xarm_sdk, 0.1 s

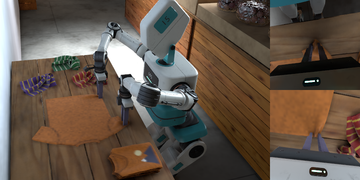R 377 -215 814, 0 0 -100, 0 -100 0, 24. L 305 70 814, 0 -1 -100, 0 100 -1, 23. Base. Camera 729 1347 1864, -29 -79 -53, -95 31 6
right.set_servo_cartesian([376.5, -215.0, 814.4, 179.9, 0.0, -0.2])
right.set_gripper_position(161)
left.set_servo_cartesian([305.4, 69.7, 814.3, -179.6, -0.3, -179.8])
left.set_gripper_position(155)
base.move(0.0, 0.0, 0.0)

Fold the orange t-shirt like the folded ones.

right.set_servo_cartesian([375.8, -211.5, 811.4, 180.0, -0.1, -0.1])
right.set_gripper_position(122)
left.set_servo_cartesian([304.8, 71.1, 811.4, -179.6, -0.2, -179.8])
left.set_gripper_position(129)
